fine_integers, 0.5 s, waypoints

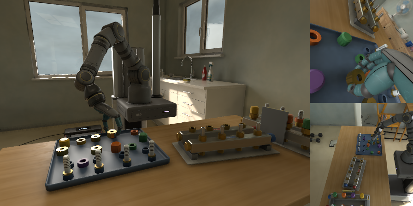R 398 -221 56, 0 0 -100, 75 67 0, 29, tips 13 17 105, 21 58 106, 6 59 105. Base. Camera 1050 -328 307, -90 39 -21, 39 92 0
39824,-22059,5583,12823,28670,17,2888,1325,1695,10452,2057,5782,10563,555,5904,10517,0,0,0

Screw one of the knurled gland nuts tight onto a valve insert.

47632,-7027,10703,13893,28164,-41,1444,1493,3491,10070,1913,4834,10338,521,4955,10219,10,5,-3
